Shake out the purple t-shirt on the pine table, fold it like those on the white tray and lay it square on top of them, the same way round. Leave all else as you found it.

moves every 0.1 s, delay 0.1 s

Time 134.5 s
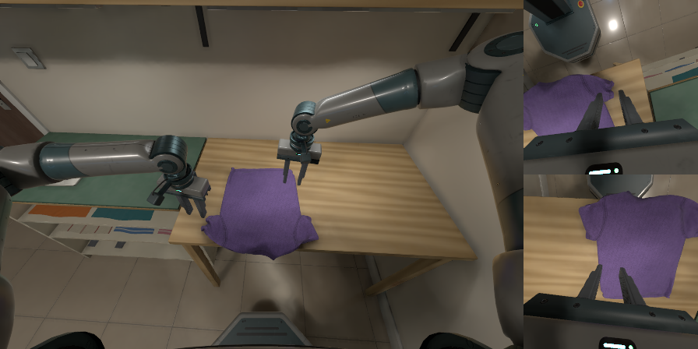C547 R526636368498600502401498514040e596530334 L444641337498600502402498519038e364566313 E500548

R497494516499491499500 L495496504499489499500
R497495515499492499500 L496496504499490499500
R498496512499494499500 L497497503499491499500
R499497510500495499500 L498497502499493499500
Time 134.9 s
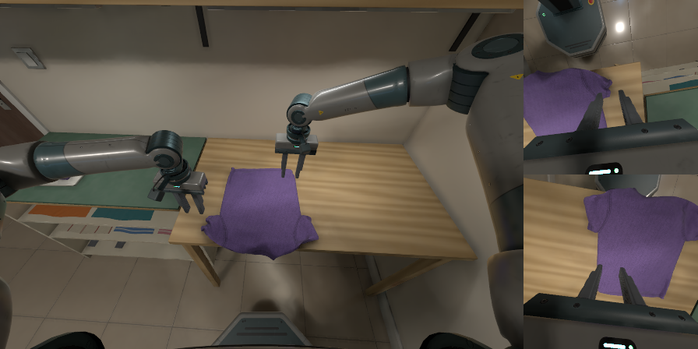C547 R525635374499600500400499505040e593531335 L443640339500600501400500506038e363566312 E500548

R499497507500496499500 L498498501500495499500
L499498500500497500500
R500498501 L500498500500498500500
hold
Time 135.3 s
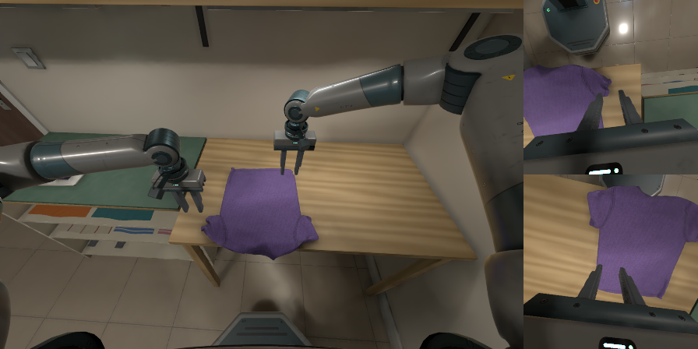C547 R525634376500600500400500501040e592532336 L442639339500600500400500502038e362566311 E500548

hold
hold
L500499499
hold
R501499499
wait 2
L502499498
L503499498 B501502500
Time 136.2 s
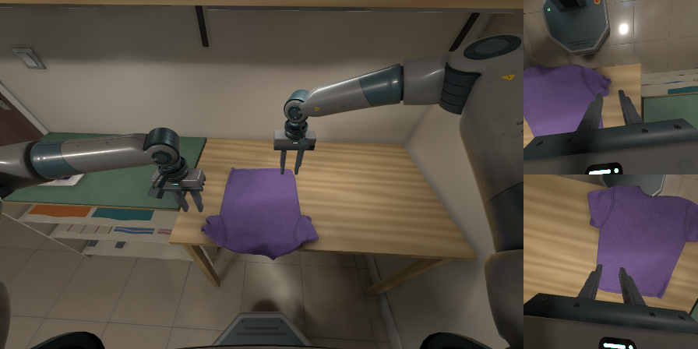C547 R525634376500600500400500501040e592532336 L442639339500600500400500501038e362566311 E500548

L505499497 B502504500
L507500496 B503506500
R500499499 L509500494 B504508500
L512499493 B505510500
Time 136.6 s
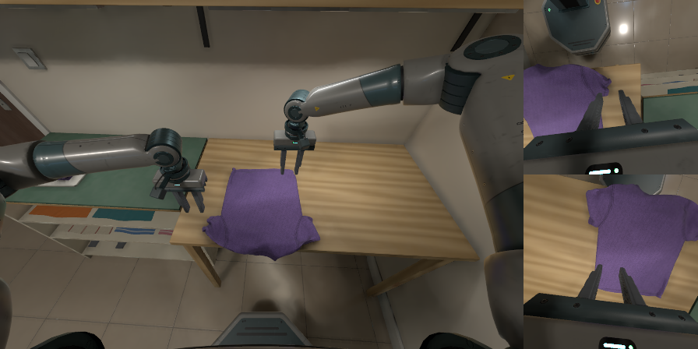C547 R525634376500600500400500501040e592532336 L444639338500600500400500501038e363566312 E500548

L514499492 B506511500
L516499492 B506512500
L517499491 B506513500
L518499490 B507514500
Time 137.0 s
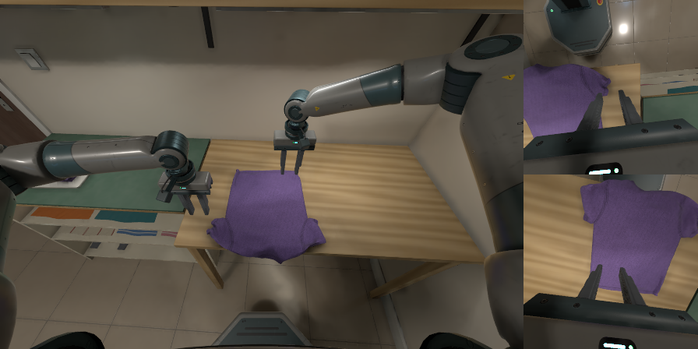C547 R525634376500600500400500501040e592531336 L448639336500600500400500501038e366567314 E500548

L518499489 B507515500
L518499490 B507515500
L518499490 B507514500
L518499490 B507513500
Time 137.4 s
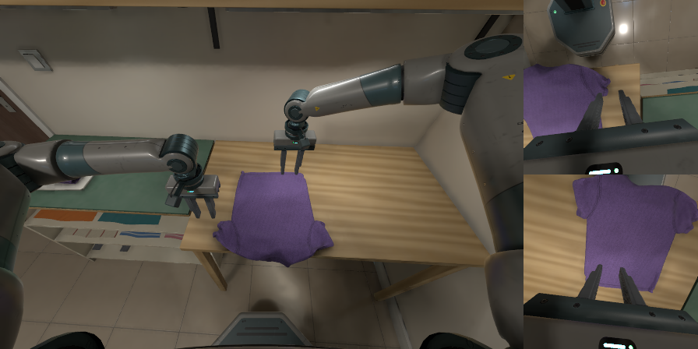C547 R525634376500600500400500501040e592531336 L455639333500600500400500501038e371569319 E500548

L517499491 B506512500
L515499492 B505510500
L513499493 B505509500
L511499494e509499507 B504507500
